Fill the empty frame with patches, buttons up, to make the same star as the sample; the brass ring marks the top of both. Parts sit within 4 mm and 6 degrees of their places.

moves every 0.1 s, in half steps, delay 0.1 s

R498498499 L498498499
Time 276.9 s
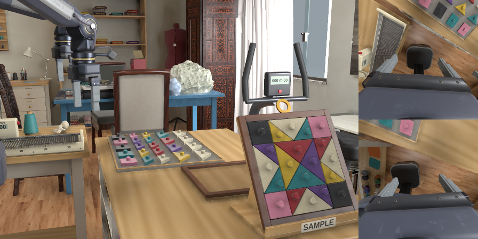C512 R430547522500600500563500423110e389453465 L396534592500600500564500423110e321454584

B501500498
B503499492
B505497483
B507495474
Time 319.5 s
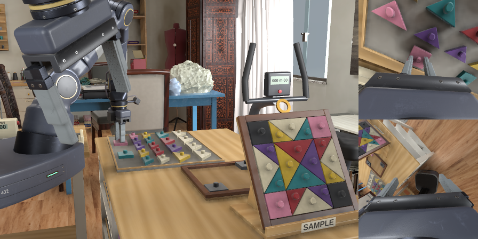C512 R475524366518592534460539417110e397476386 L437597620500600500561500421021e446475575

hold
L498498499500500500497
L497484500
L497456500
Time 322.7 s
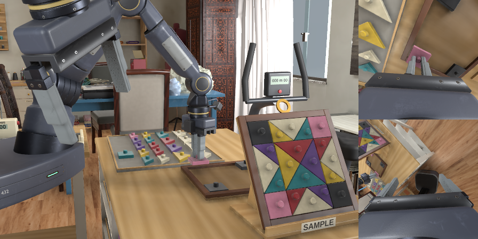C512 R475523365518592534460539417110e397476386 L513589532500600500561500421014e465469519

L498528503
L498528503
L499520502
L496514502
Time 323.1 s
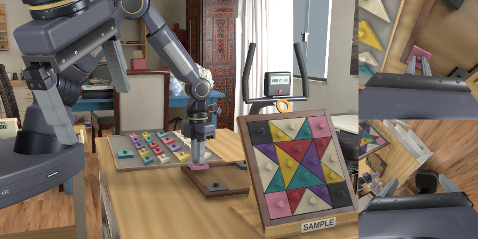C512 R475524365518592534460539417110e397476386 L513593533500600500562500422014e467472519

L493510502
L493506502
L496504502500500500514
hold
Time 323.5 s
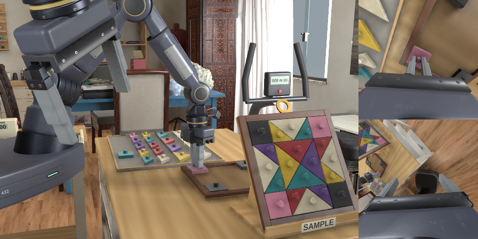C512 R475524365518592534460539417110e397476386 L512596533500600500562500422014e469473519

hold
hold
hold
hold
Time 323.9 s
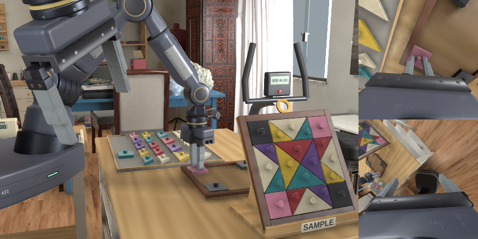C512 R475524365518592534460539417110e397476386 L512596533500600500562500422028e469473519

L500494500
L500470500
L499446502500498500500
L498446516500490500500
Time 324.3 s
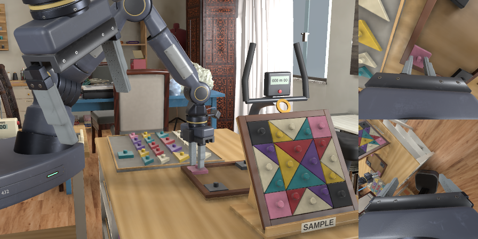C512 R475524365518592534460539417110e397476386 L512594533500600500562500422028e468472519

L496462535500480500500
L498478563500468500500
L498488586500458500500
L498494603500450500500
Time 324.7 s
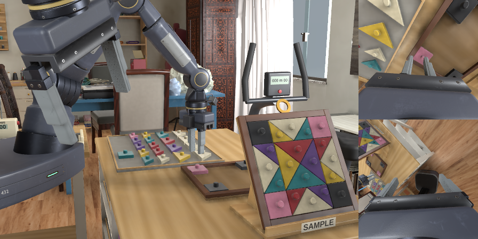C512 R475524365518592534460539417110e397476386 L512585541500600500573500432028e463468522

L498498613500444500500
L498498613500444500500
L498498613500446500500
L496500612501446498500
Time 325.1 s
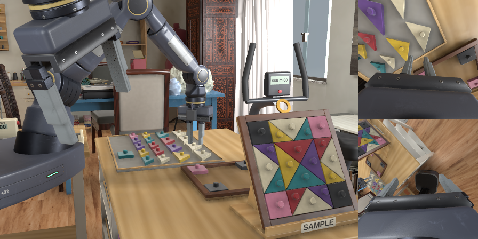C512 R475523366518592534460539417110e397476386 L512585564500600500594500466028e467471530

L496500612501446498500
L497502610500446500500
L497510598500450500500e530550540
L497518578501460498500e528548533
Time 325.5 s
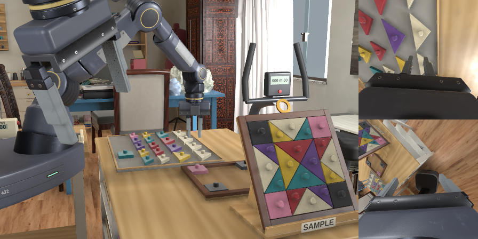C512 R475523366518592534460539417110e397476386 L512585589499600500600501507028e473479540

L497524558501472498500
L497516530501486498500
hold
hold
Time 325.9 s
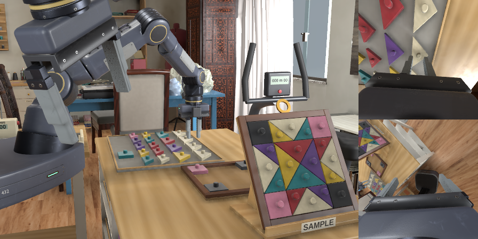C512 R475523366518592534460539417110e397476386 L511590602500600500596500529028e477488546

hold
hold
hold
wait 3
L500516497
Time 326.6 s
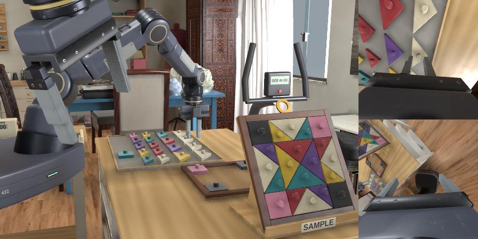C512 R475523366518592534460539417110e397476386 L511590602500600501596500529028e477487546

L500534497
L498532499
L497520500500500500485
hold
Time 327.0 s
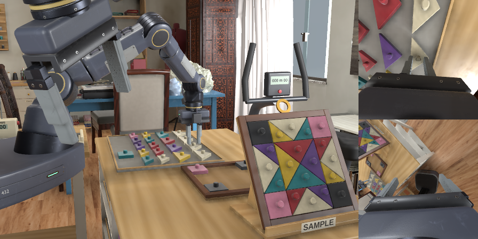C512 R475523366518592534460539417110e397476386 L512596602500600500596500529028e478490547

hold
hold
hold
L498498499498500499497
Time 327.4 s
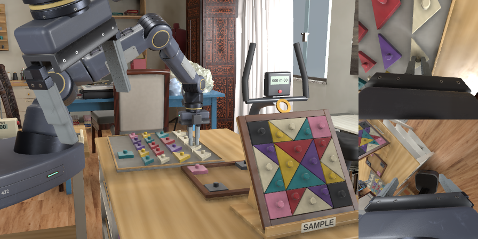C512 R475523366518592534460539417110e397476386 L512596602500600500596500529014e479491547

hold
L497498500500500500500
L497494500
L498470499
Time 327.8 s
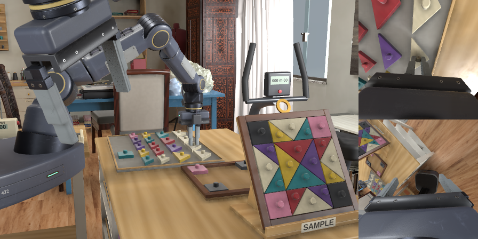C512 R475523366518592534460539417110e397476386 L512596602500600500596500529014e479491547

L500446497500502500500
L503446492500510500500
L508462483500520500500
L518476469500536500500
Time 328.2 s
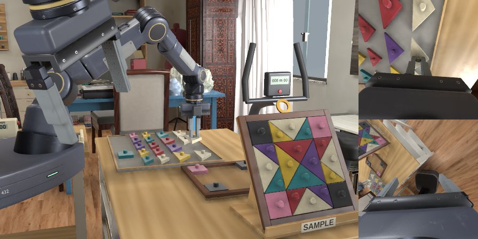C512 R475523366518592534460539417110e397476386 L512587600500600500597500523014e476486546

L522488457500548500500
L528494449500558500500
L531496446500564500500
L533498442500566500500
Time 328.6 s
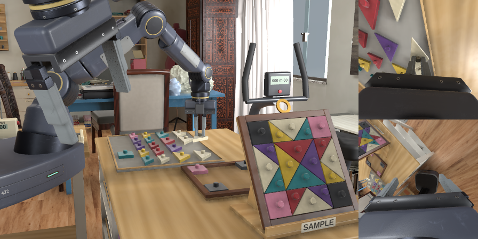C512 R475524366518592534460539417110e397476386 L518585591500600500599500485014e475483543

L533498442500566500500
L532498444500564500500
L532498444498564499500e504502481
L533498442498566499500
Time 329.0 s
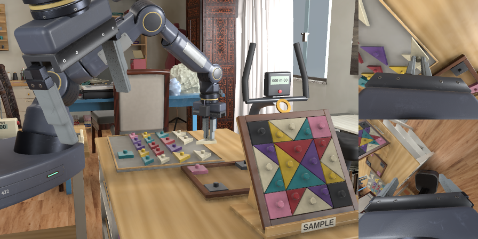C512 R475524366518592534460539417110e397476386 L526585578500600500580500440014e474481539

L532498444500566500500
L532498444500566500500
L531498446500564500500
L530498443500564500500
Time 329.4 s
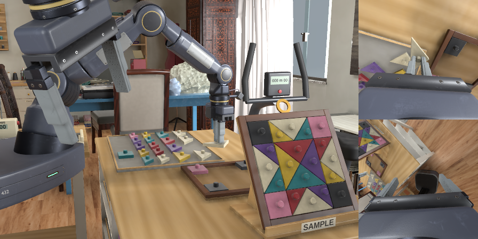C512 R475523366518592534460539417110e397476386 L533585566500600500541500409014e475482536

L533498442500564500500
L532498444500566500500
L532498444500566500500
L532498444500564500500
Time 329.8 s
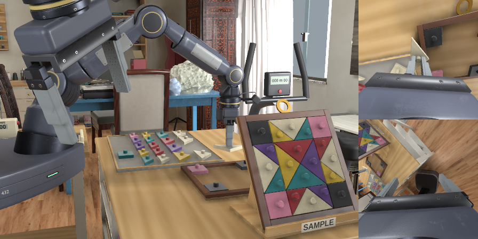C512 R475524366518592534460539417110e397476386 L541585554500600500492500400014e477484534

L533498442498566499500
L532498444498566499500
L532498444500566500500
L533498442501566498500
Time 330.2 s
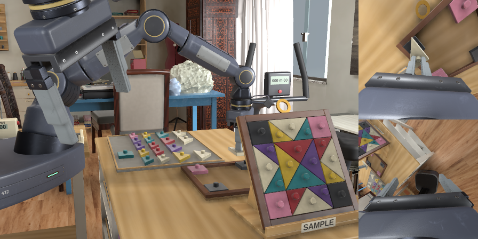C512 R475523366518592534460539417110e397476386 L548585541500600500445500416014e480488532

L533500442501564498500
L531502446500562500500
L527506450500558500500
L522514461498546499500
